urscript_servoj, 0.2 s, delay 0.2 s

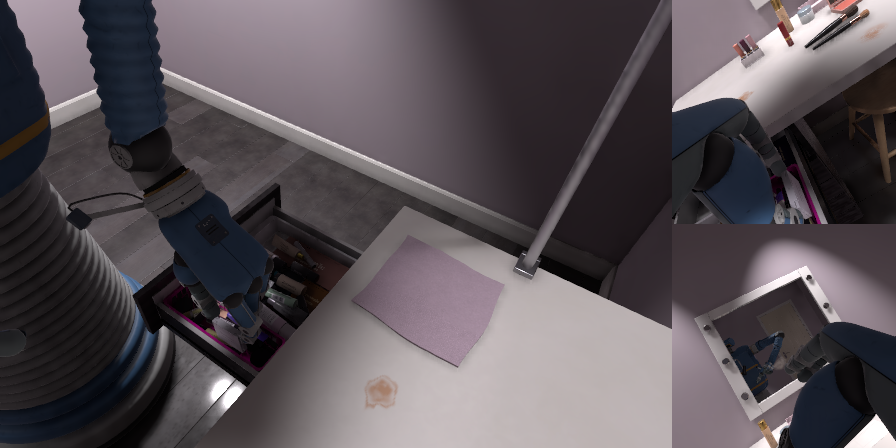R joints 88 44 41 125 -38 92 10, 671 -191 391, 77 59 -25, 63 -66 40, 154, tips 26 -17 196, 37 167 199, 7 168 200, -22 168 194. L joints 109 -9 12 105 24 36 -16, 653 117 124, 1 1 -100, -100 0 -1, 32, tips 26 -35 198, 27 -116 199, 11 -71 101, -18 -68 90. Torso joints 316. Camera 1010 -148 775, -37 61 -70, 83 56 5
servoj([1.5331, 0.7662, 0.7186, 2.1765, -0.6582, 1.6033, 0.1704]) # right
rq_move(0) # right
set_thumb([0.026, -0.017, 0.196]) # right
set_index([0.037, 0.167, 0.199]) # right
set_middle([0.007, 0.168, 0.200]) # right
set_ring([-0.022, 0.168, 0.194]) # right
servoj([1.9093, -0.1528, 0.2041, 1.8297, 0.4250, 0.6322, -0.2710]) # left
rq_move(201) # left
set_thumb([0.026, -0.035, 0.198]) # left
set_index([0.027, -0.116, 0.199]) # left
set_middle([0.011, -0.071, 0.101]) # left
set_ring([-0.018, -0.068, 0.090]) # left
set_torso([0.316])

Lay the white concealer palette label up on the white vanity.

servoj([1.5336, 0.7663, 0.7186, 2.1775, -0.6578, 1.6037, 0.1697]) # right
servoj([1.9195, -0.1320, 0.2228, 1.8626, 0.4135, 0.6885, -0.2408]) # left
rq_move(227) # left
set_thumb([0.027, -0.046, 0.196]) # left
set_index([0.028, -0.106, 0.198]) # left
set_ring([-0.018, -0.068, 0.091]) # left
